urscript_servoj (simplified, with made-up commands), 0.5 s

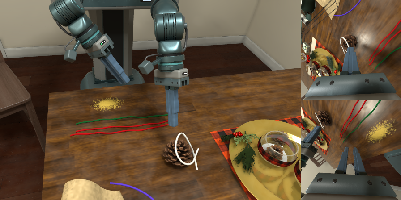R joints 4 90 98 36 -77 -134, 702 -82 114, 27 55 -79, -73 -42 -54, 16. L joints -12 156 169 -7 -61 136, 878 19 95, 49 1 -87, -74 -52 -43, 0. Torso joints 574. Camera 1261 -184 542, -71 25 -66, 26 96 8
right: servoj([0.0724, 0.090, 0.098, 0.6240, -1.3410, -2.3410])
right: rq_move(206)
left: servoj([-0.2123, 0.156, 0.169, -0.1306, -1.0690, 2.3658])
left: rq_move(255)
set_torso([0.574])

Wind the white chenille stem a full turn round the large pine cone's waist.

left: servoj([-0.2032, 0.157, 0.170, -0.1009, -1.0788, 2.3342])
left: rq_move(230)
